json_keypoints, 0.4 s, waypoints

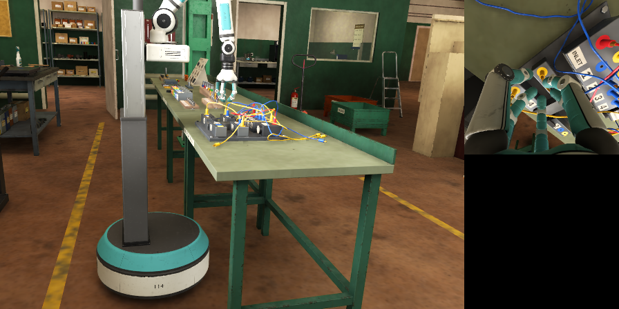R 363 -63 999, 0 0 -100, -2 -100 0, 41, tips 0 -37 147, 16 -5 147, 15 19 147, -14 20 147, -16 -5 147. Base. Camera -137 -2013 1259, 26 93 -26, 97 -26 4
{"arm": {"points": [362.9, -62.9, 1118.8, 363.6, -32.9, 998.7, 362.5, -93.6, 998.9], "thumb": [0.0, -36.7, 146.9], "index": [15.5, -4.8, 146.7], "middle": [14.5, 19.4, 147.0], "ring": [-14.2, 19.7, 147.1], "little": [-15.5, -4.8, 147.1]}, "base": [0.0, 0.0, 0.000]}

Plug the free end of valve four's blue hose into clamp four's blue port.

{"arm": {"points": [361.9, -62.4, 1167.6, 362.7, -32.0, 1047.5, 361.7, -93.8, 1047.7], "thumb": [0.0, -37.1, 147.3], "index": [15.6, -4.9, 146.7], "middle": [15.2, 20.2, 147.2], "ring": [-14.2, 19.8, 147.0], "little": [-15.7, -4.8, 147.1]}, "base": [0.1, -0.4, 0.000]}
